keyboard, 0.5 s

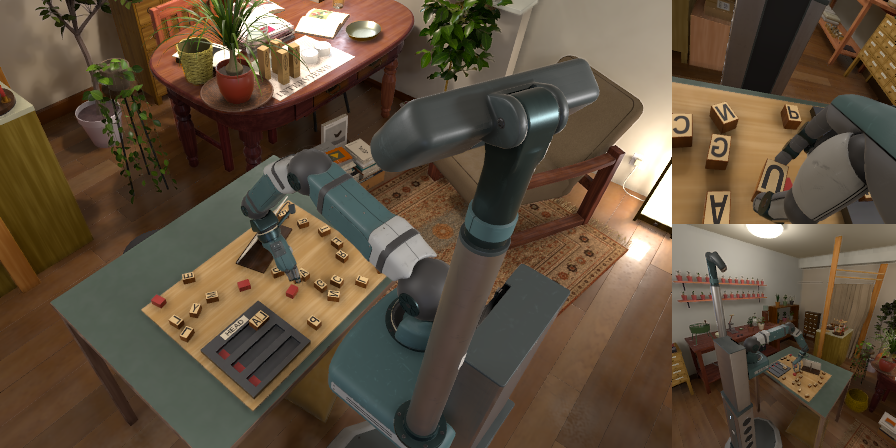R -84 1169 930, 26 96 14, 33 4 -94, 18, tips 15 23 125, 15 69 126, 7 43 68. Base. Camera 1247, 2 72 70, 100 -3 0

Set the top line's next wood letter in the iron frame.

> a87 s110 i2 q18 j3 x15
